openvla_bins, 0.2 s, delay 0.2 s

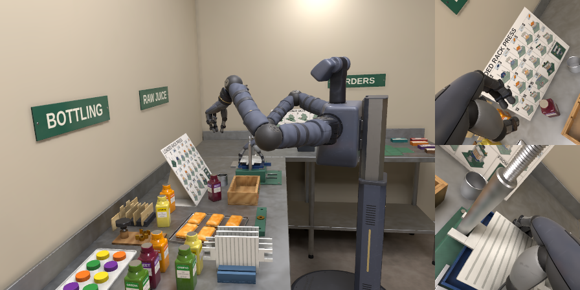R 189 89 1905, 10 97 23, -98 5 21, 96, tips 15 -18 120, 22 111 120, 4 102 126, -12 108 121, -28 107 100. L 4 -68 1485, 4 98 21, 75 11 -65, 20, tips 15 -29 124, 24 -64 125, 6 -65 125, -10 -40 66, -21 -39 60. Base. Camera 1414, -5 -98 -21

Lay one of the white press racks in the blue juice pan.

127 122 126 128 128 128 252 128 128 128 128 128 128 128 128 128 128 128 128 128 128 128 128 128 128 128 128 128 54 128 128 128 128 128 128 128 128 128 128 128 128 128 128 128 128 128 128
